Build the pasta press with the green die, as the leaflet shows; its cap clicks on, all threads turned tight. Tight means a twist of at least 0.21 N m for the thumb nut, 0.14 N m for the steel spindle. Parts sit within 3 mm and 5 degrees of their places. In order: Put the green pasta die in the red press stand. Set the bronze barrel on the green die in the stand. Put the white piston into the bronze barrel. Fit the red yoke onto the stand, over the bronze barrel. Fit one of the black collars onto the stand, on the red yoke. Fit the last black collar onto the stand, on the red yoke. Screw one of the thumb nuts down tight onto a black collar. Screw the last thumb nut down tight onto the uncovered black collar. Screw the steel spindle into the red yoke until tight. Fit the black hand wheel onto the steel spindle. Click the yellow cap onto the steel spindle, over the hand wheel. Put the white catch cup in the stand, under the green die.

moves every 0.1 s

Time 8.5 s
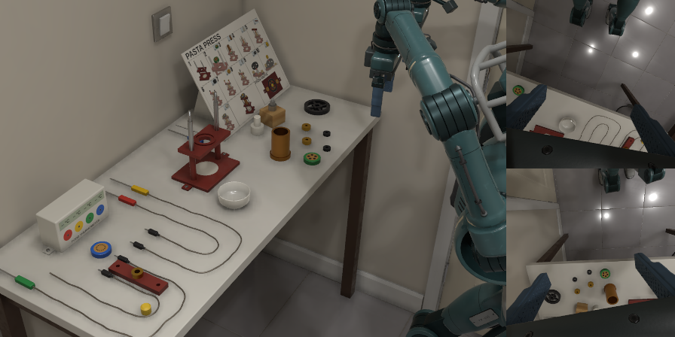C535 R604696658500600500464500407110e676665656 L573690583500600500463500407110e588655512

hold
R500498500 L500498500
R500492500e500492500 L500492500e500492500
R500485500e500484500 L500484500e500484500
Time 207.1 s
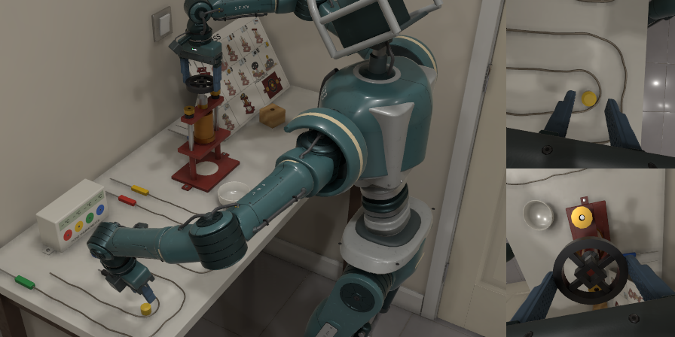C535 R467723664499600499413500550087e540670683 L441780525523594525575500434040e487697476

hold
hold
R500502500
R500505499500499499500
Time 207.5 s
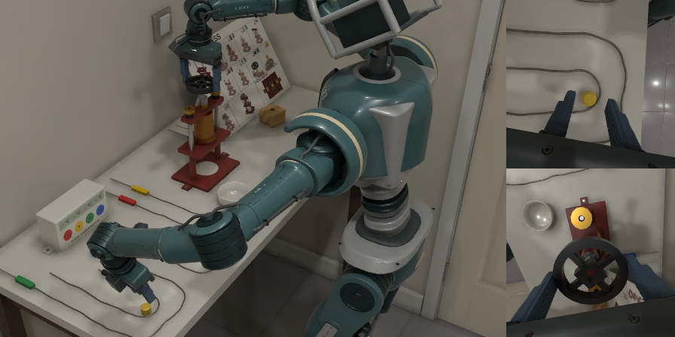C535 R467723664499600499413500550087e540670683 L441780525523594525575500434040e487697476

R500511499
R500515499
R500517500
R500514500
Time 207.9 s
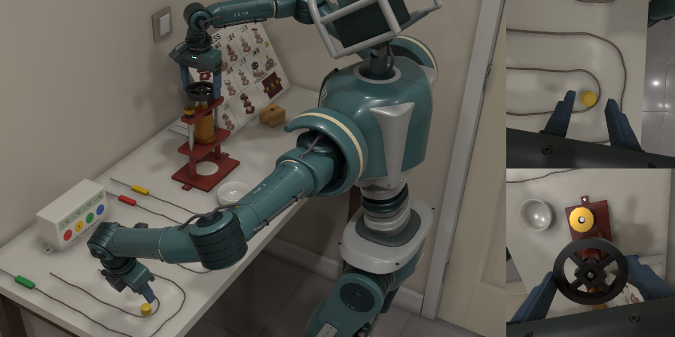C535 R467729664500600499413500549087e539672683 L441780525523594525575500434040e487697476

R500511500
hold
hold
R499500500500500500513 L500503500497500503500
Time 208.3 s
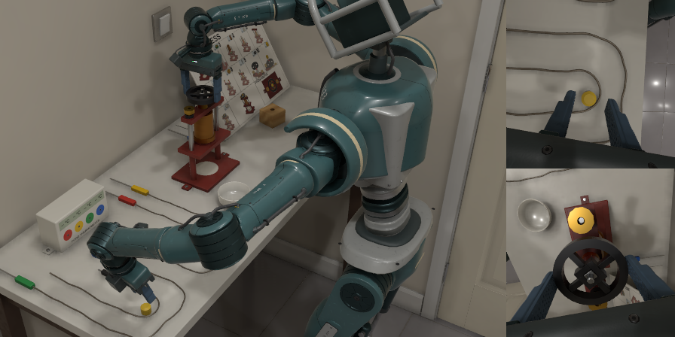C535 R467731664500600499413501549087e539674684 L441780525523594525575500434040e487697476

L500507500493500507500
L500511499489500510500
R501498500 L500513499487500512500
R501493500 L500514500487501512500
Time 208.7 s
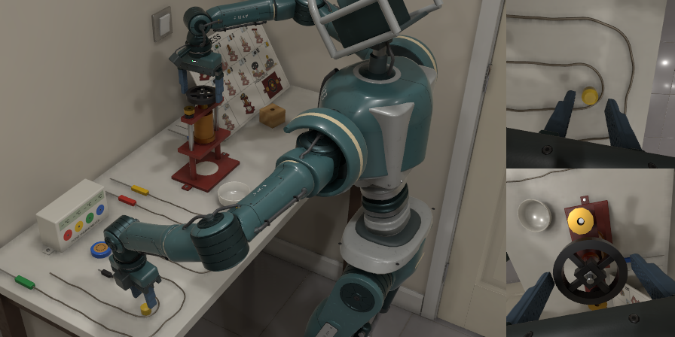C535 R467731664500600499413501549100e539674684 L441785525508599509575500434040e487698475

R500486499500500500510 L500514500489501510500
R501480498e502488496 L500516500493500506500
R503478495498501501500 L500518500497500503473
R512481487496502503500 L500512500
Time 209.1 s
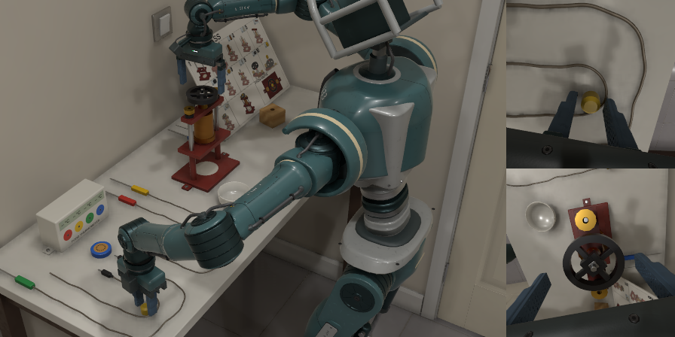C535 R468723662499600497413501550110e540670683 L440791524500600500574500433030e485698477

R521487477493502504500 L500504500
R529492468490503506500
R532499462488503507500
R532508461487503508500e529504524
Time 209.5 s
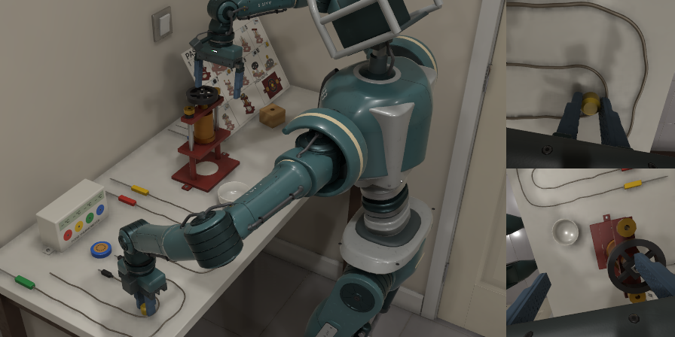C535 R478720650491599485415500553110e550668691 L440792525500600500574500433023e484698478

R530519464487503508500e526509522
R522532472487504508500
R514543480487504508500 L500498500
R508549486487503508500 L500488500
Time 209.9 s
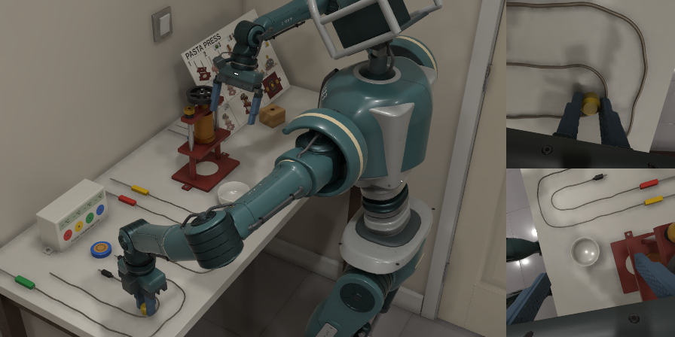C535 R488734637476591467418500558110e559675700 L440791524500600500574500433023e485698477

R505550490487503508500 L500476502
R504550491487503509500e511534511 L502467514500499500500
R504550491488504509500 L505465528
R504550491488504509500 L508468541500498500500
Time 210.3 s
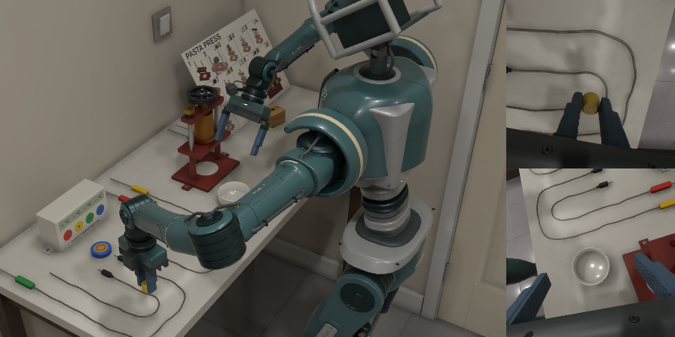C535 R490753634465582455421500562110e564689705 L441779530500600500575501434023e486697476

R504549491488503509500 L510472548
R503546492489503509500 L510474551500498499500
R503542493491503509500 L510475551500498499500e473489529
R503533495493503507500 L510475551500498500500e473487531
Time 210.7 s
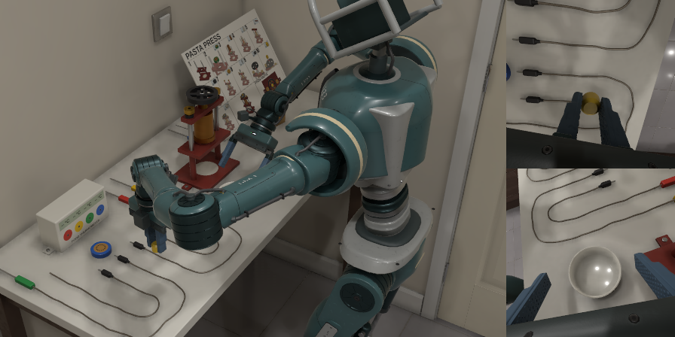C535 R491772631453569445424500565110e568706707 L445768551500600500577500436023e476694485

R502523496495502505500 L510474551500498500500e474486534
R501511499497501502500 L510474551e476485536
R500504499 L509474551500498500500
L509475551500498500500
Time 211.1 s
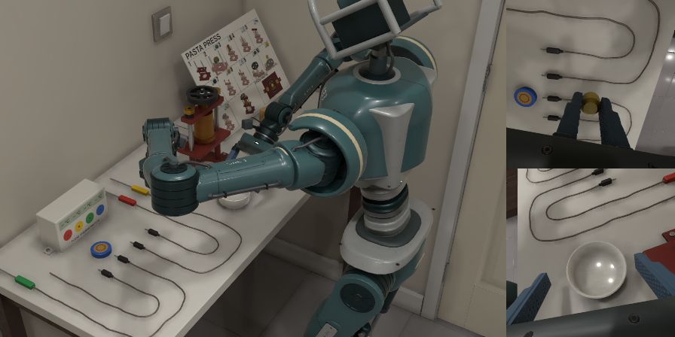C535 R492779630449564443425500567110e570711706 L449757572500600499578500438023e466688501

L510474551501498500500
L510474551501498500500
L510475551
L510475551500499500500e492484548
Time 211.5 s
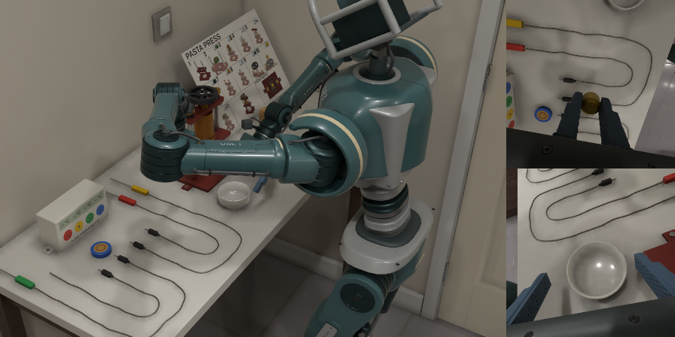C535 R492779630449564443425500567110e570711706 L454745596500600500580500440023e460683520

L510475551500498500500e496483549
L509474550500498500500e500483548
L509475550500498500500
L509474550
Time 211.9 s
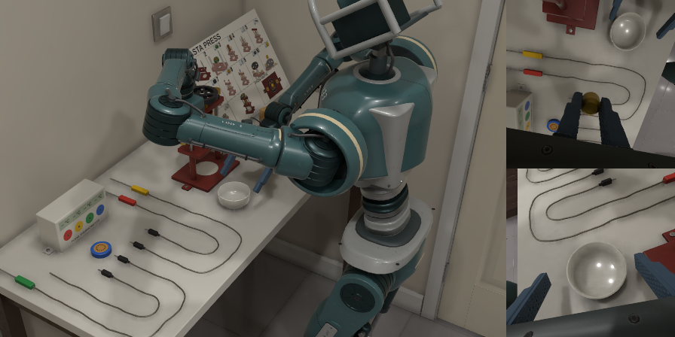C535 R492779630449564443425500567110e570711706 L458735615500600499582500442023e459676541

L510475551501498500500
L510475550501498500500
L510475551500498500500
L509477551500498500500
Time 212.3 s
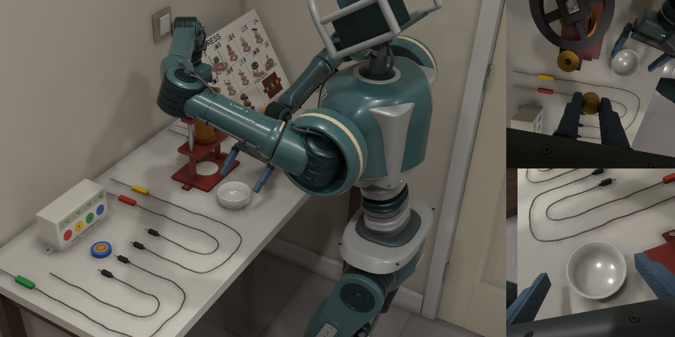C535 R492779630449564443425500567110e570711706 L462724636500600499583500445023e465672562

L509479553500498501500
L509484552
L509490549501499501500
L506502535
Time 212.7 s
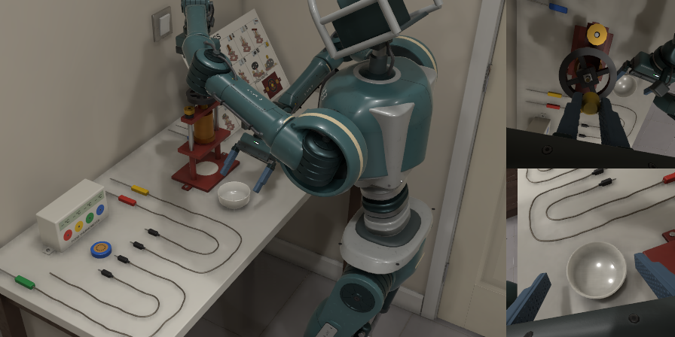C535 R492779630449564443425500567110e570711706 L467717660500600499584500447023e478672585

L503511519
L499511506500499500500
hold
hold
L500500500
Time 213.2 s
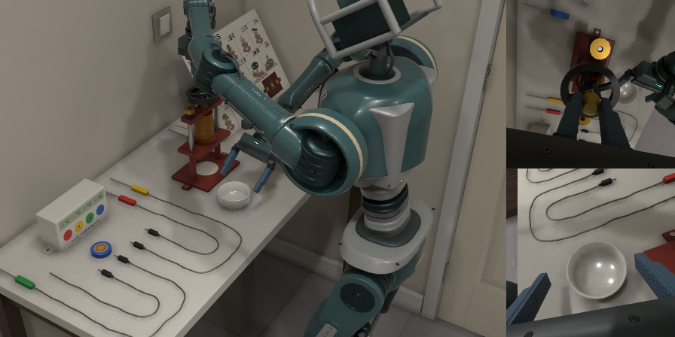C535 R492779630449564443425500567110e570711706 L467720663500600499585500447023e482675590

hold
L500503501
L501507501501500500500
L501510500
L500511499
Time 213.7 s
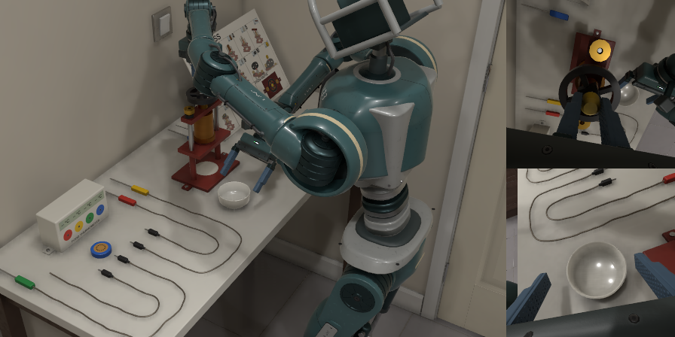C535 R492779630449564443425500567110e570711706 L467723663500600500585500447023e481676590

L500511500
L500512500
L500512500
L501515500
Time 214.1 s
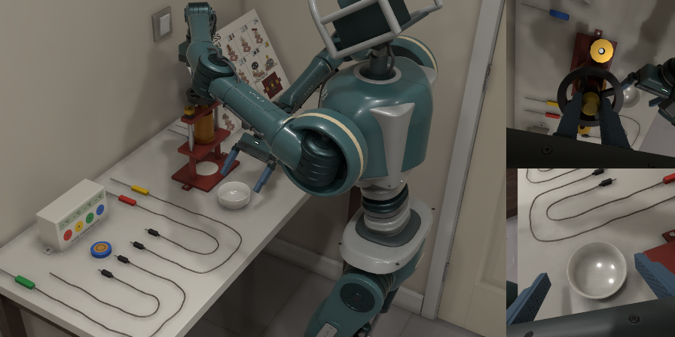C535 R492779629449564443425500567110e570711706 L467725663499600501585501447023e480677589

L501516500
L501513500
L501507500
L501501500
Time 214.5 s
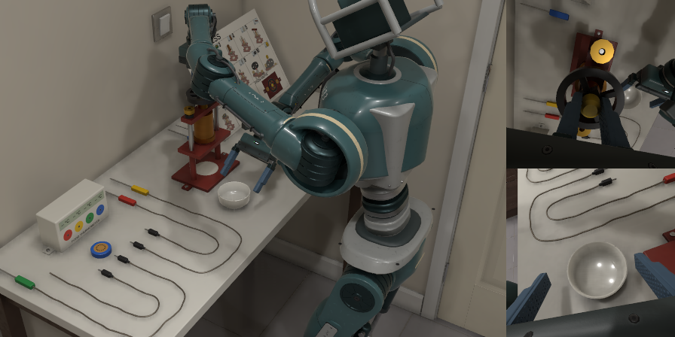C535 R492779629449564443425500567110e570711706 L467726663499600501585501447023e480677589

L501496500
L501492500
L501491500
R501499500
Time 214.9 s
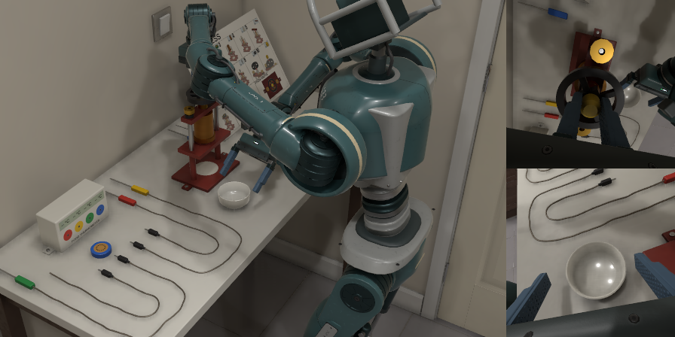C535 R492779630449564443425500567110e570711706 L467726663500600500585500447023e480677589

hold
hold
hold
L499502500
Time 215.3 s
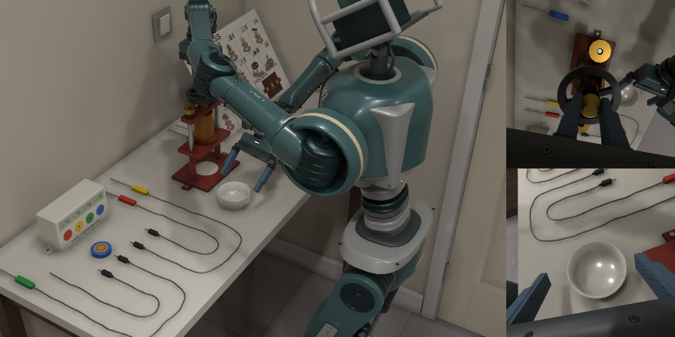C535 R492779630449564443425500567110e570711706 L467724663500600500585501447023e481676590

L499502500
L499502500
hold
hold
L500505500
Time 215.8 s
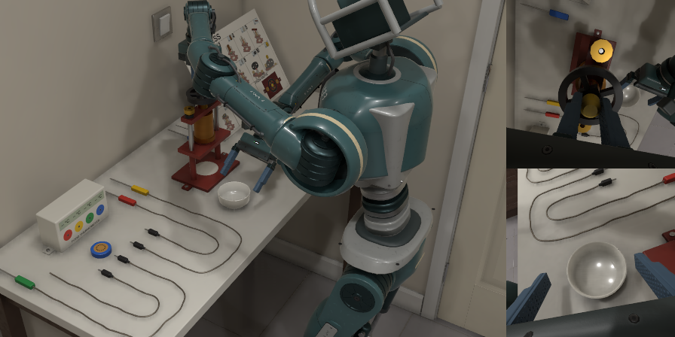C535 R492779630449564443425500567110e570711706 L467724663500600500585500447023e481677590

L500509500
L500509500
L499503500500500500510
L499501500500500500509
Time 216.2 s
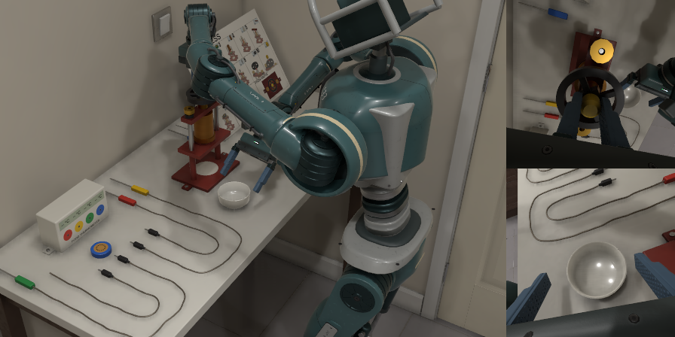C535 R492779630449564443425500567110e570711706 L467726663500600500585500447023e480678590

hold
hold
hold
hold
hold
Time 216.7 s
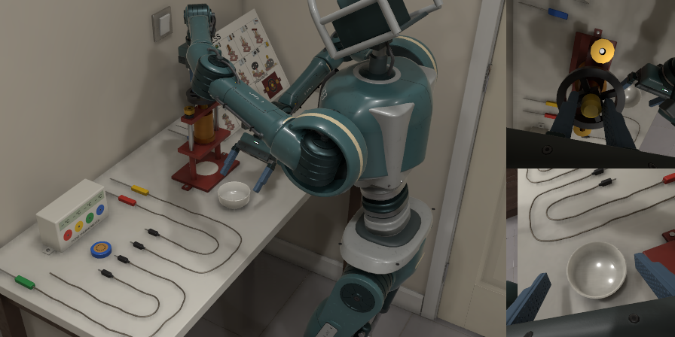C535 R492779630449564443425500567110e570711706 L467726663500600500585500447032e480678590

hold
L500499500
L500494500
L500487500
L501485500
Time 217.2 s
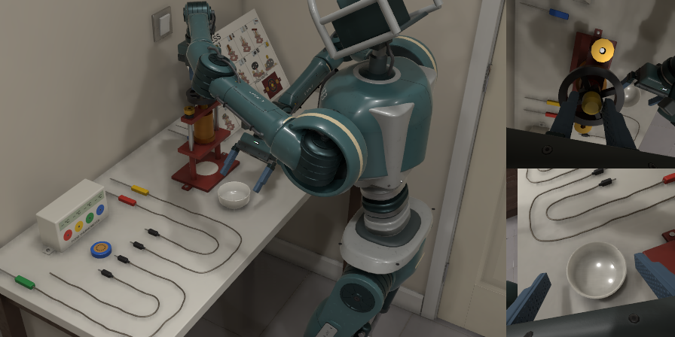C535 R492779630449564443425500567110e570711706 L466724663500600500585500447032e481676590

L501487500
L500492500
hold
hold
L500500500500500500468
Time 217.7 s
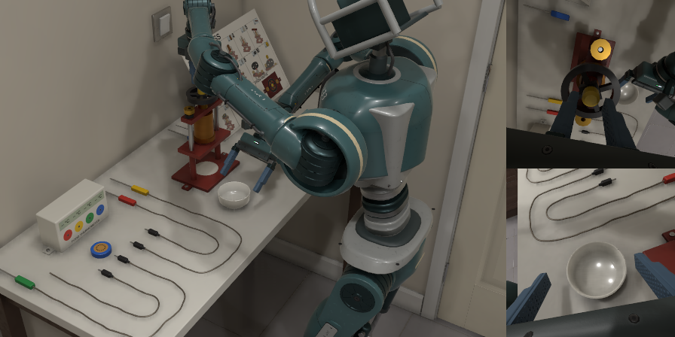C535 R492779630449564443425500567110e570711706 L467720663500600500585500447032e482675590

hold
hold
hold
hold
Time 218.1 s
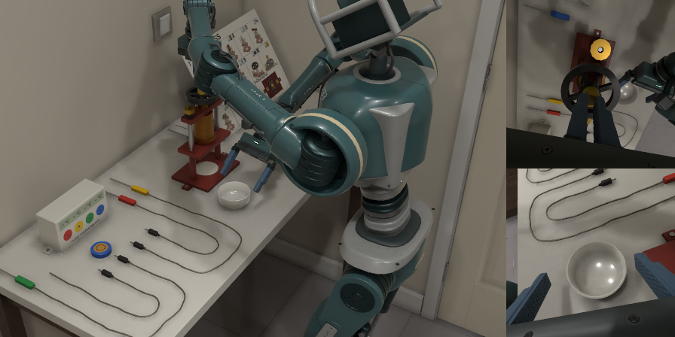C535 R492779630449564443425500567110e570711706 L467720663500600500585500447009e482675590

hold
L500501500
L500505500
L500510500
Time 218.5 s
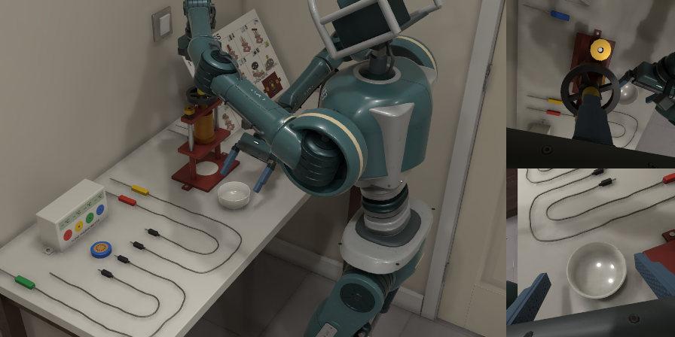C535 R492779630449564443425500567110e570711706 L467720663500600500585500447000e481675590

L500512500
L500516500
L500520500
L500524500
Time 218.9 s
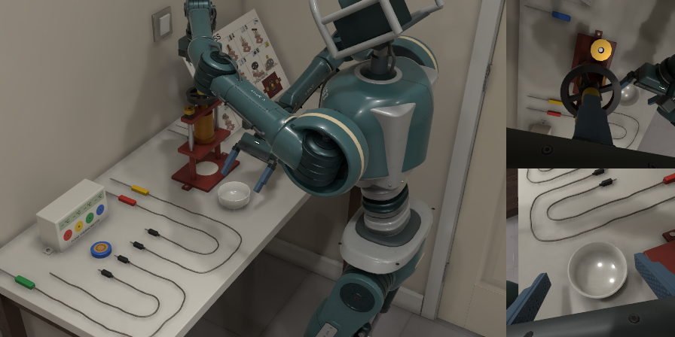C535 R492778629449564443425500567110e570711706 L467721663499600501585502447000e481675589

L500525500
hold
hold
L500518500
L499510500
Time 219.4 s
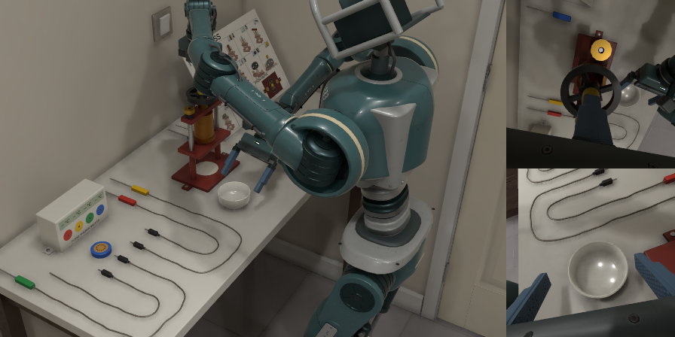C535 R492779629449564443425500567110e570711706 L467721663499600501585502447000e481675589

L500504500
L500499500499500499532
L500498500
hold
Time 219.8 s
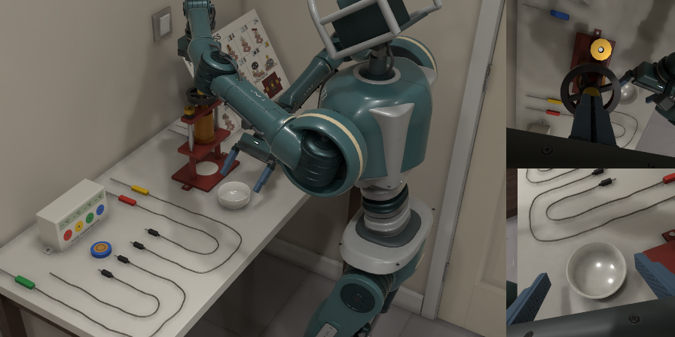C535 R492779630449564443425500567110e570711706 L467721663500600500585500447007e481675590

hold
hold
hold
L500501500
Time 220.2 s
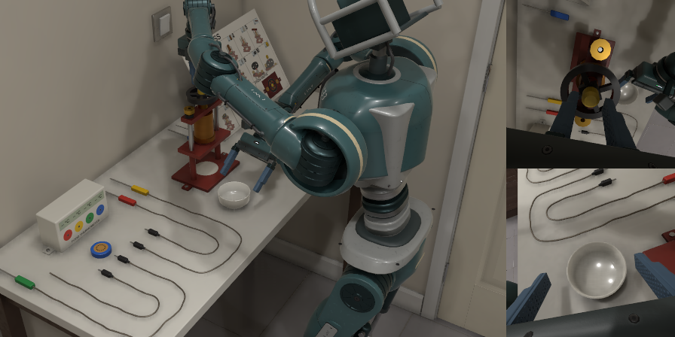C535 R492779630449564443425500567110e570711706 L467721663500600500585500447032e481675590

L500509500
L499517500
L499514500
hold
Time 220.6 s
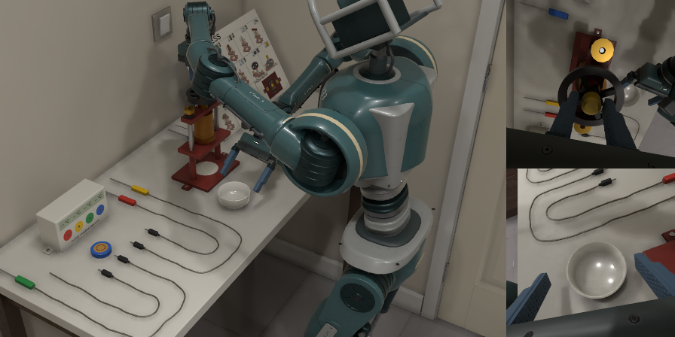C535 R492779630449564443425500567110e570711706 L466725663500600500585500447032e480677590

hold
L501500500500500500481
hold
hold
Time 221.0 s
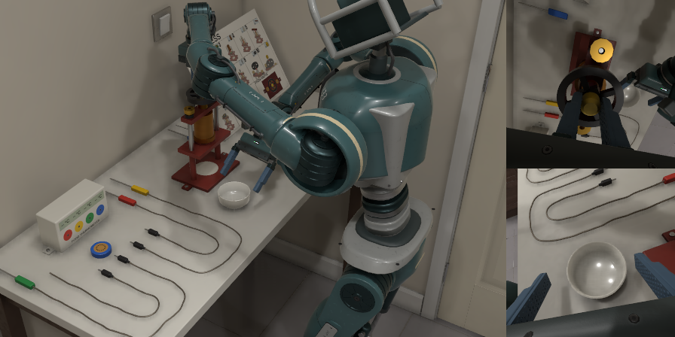C535 R492779630449564443425500567110e570711706 L467725663500600500585500447023e480677590

hold
hold
L499498500
L499496500
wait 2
R498510501 L500495500501500500513
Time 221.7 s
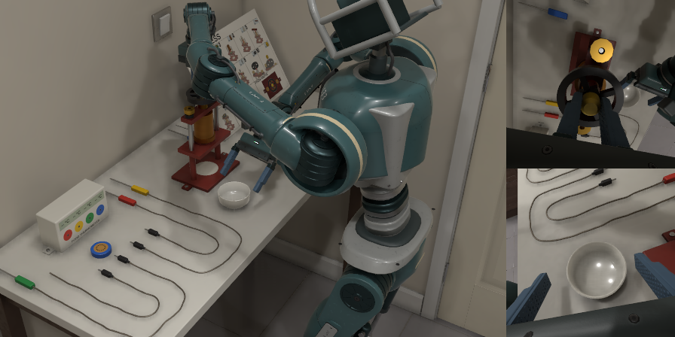C535 R492779630449564443425500567110e570711706 L467725663500600500585500447023e480677590

R497521502
R498525502 L500497500500500500500
R499521502500500500471 L500499500
R499512501 L500490500
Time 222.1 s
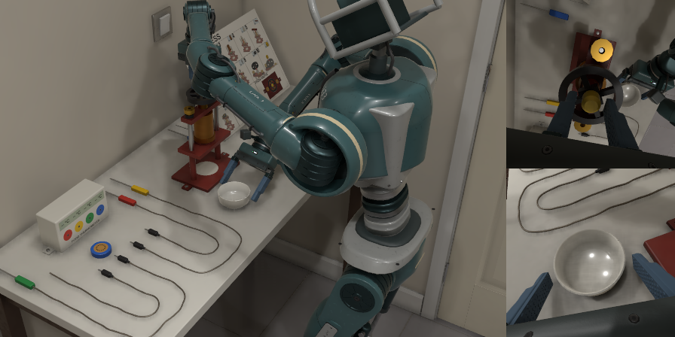C535 R491788631449564443425500567101e568715705 L467724663500600500585500447036e480677590

L499481497
L496481486
L492487474e482485472
Re498497500 L488494462
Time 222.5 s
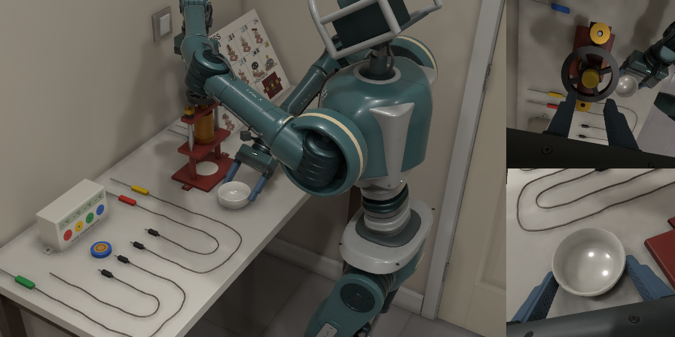C535 R491788630449564443425500567086e567716704 L464717656500600500585500447036e477672584

R500500500500500500493 L487499455
R500500500500500500504 L486500453
R500498500 L487500453
R500487500 L488500456
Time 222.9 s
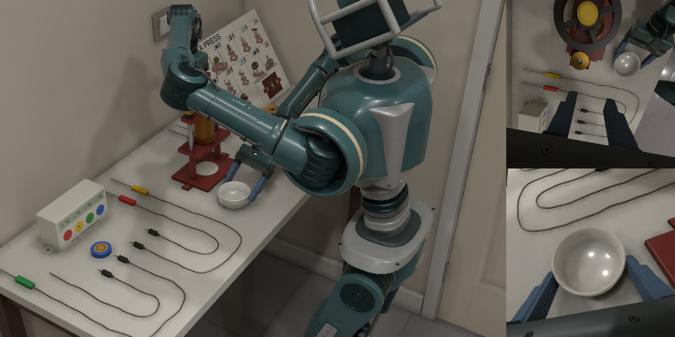C535 R491788630449565443425500567086e567715704 L459717636500600501585500447036e466669564

R500474500 L489501460
R500459501500501500500 L491500469
R500451500500503500500 L494500479
R499456501500510500500 L497500490
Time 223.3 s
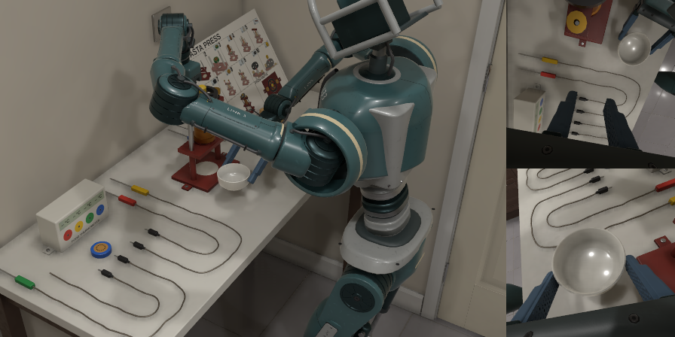C535 R491770631447565445428500569086e571709707 L456717624500600501585500447036e463669551

R498465504500518500500e520514503
R497471506499524501500e518524500
R497473509499529501500e510525496
R497475510499534501500e498523493
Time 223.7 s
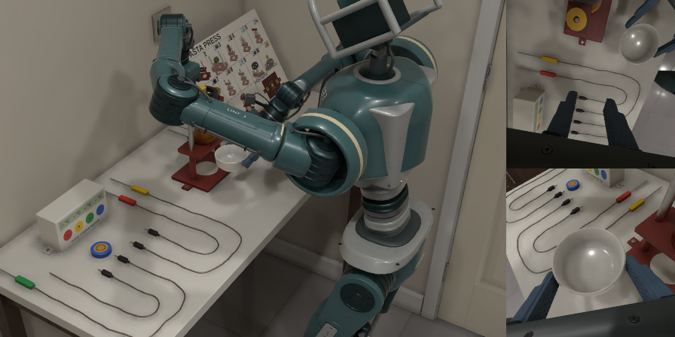C535 R490759633432565467457500590086e577716707 L455717624500600500585500447036e462669550

R497478513499536501500
R499483517499536501500
R502492521499535501500
R503502521499534500500e479516486
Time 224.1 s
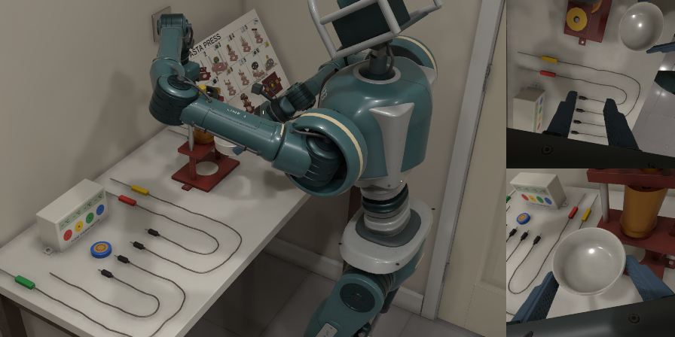C535 R490753640423564500500501600086e572725703 L455717624500600500585500447036e462669550

R503511515499530500500e467493489
R502517510499527500500e458474491
R502525508500524500500e456471488
R502539507500521499500e458475483
